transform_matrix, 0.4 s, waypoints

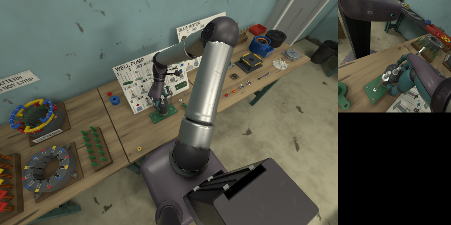R 393 -71 112, -21 -12 -97, -51 86 0, 41, tips 15 8 120, 15 84 118, 6 45 62, -10 43 56, -22 42 51. Base. Head -31 60. Camera -1 119 779, 43 -25 -87, -51 -86 0
matrix: -0.832 -0.515 -0.207 0.393 -0.500 0.857 -0.124 -0.071 0.242 0.000 -0.970 0.112; gripper: 0.041; thumb: 0.015 0.008 0.120; index: 0.015 0.084 0.118; middle: 0.006 0.045 0.062; ring: -0.010 0.043 0.056; little: -0.022 0.042 0.051
base: 0.000 0.000 0.000
head: -0.535 1.051

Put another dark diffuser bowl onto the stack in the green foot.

matrix: -0.826 -0.522 -0.212 0.399 -0.508 0.853 -0.122 -0.067 0.245 0.007 -0.970 0.121; gripper: 0.042; thumb: 0.015 0.007 0.118; index: 0.015 0.086 0.120; middle: 0.006 0.044 0.072; ring: -0.010 0.041 0.063; little: -0.022 0.040 0.057
